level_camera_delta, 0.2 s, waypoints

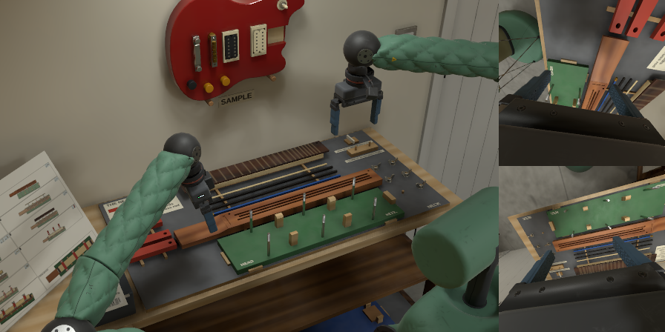R 262 821 1362, 0 100 0, -90 0 -44, 110. L -124 994 1217, 19 98 10, -38 -2 92, 110. Base. Camera 1150, -1 57 82, 100 1 0

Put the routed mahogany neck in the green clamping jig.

R500500500 L515496508497499504500 B500500500
